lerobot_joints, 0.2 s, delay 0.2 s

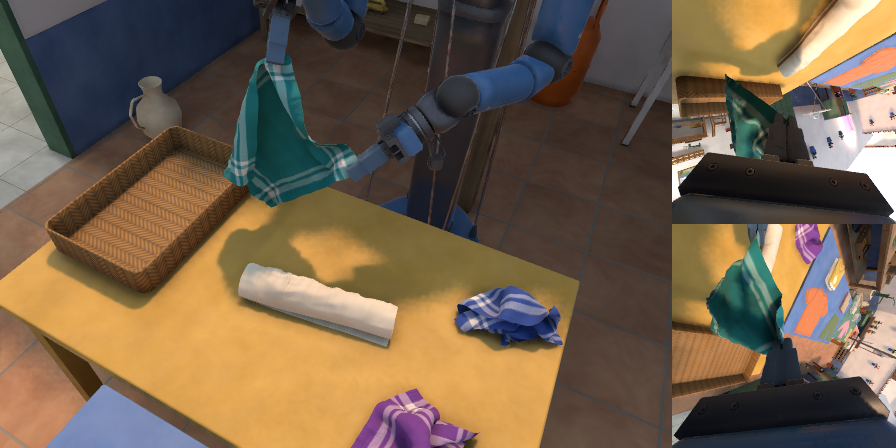R joints 0 9 141 13 -107 57, 514 -165 392, 67 22 -71, 49 59 64, 2. L joints -19 -8 112 24 -49 -53, 514 -6 212, 67 -55 -50, 74 55 39, 5. Torso joints 763. Base. Camera 1155 291 810, -61 -32 -72, -48 88 2
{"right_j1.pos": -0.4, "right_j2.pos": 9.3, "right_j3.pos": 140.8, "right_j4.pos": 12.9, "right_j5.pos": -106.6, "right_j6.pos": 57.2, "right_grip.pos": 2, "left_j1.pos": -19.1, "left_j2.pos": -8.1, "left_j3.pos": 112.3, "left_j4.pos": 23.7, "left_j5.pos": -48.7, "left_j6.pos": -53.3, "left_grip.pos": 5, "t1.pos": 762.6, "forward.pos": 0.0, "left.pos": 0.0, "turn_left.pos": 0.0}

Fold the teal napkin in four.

{"right_j1.pos": 4.9, "right_j2.pos": 5.0, "right_j3.pos": 140.9, "right_j4.pos": 20.0, "right_j5.pos": -101.9, "right_j6.pos": 66.0, "right_grip.pos": 0, "left_j1.pos": -17.9, "left_j2.pos": -8.0, "left_j3.pos": 119.9, "left_j4.pos": 17.7, "left_j5.pos": -60.5, "left_j6.pos": -56.3, "left_grip.pos": 0, "t1.pos": 762.6, "forward.pos": 0.2, "left.pos": 0.0, "turn_left.pos": 0.0}
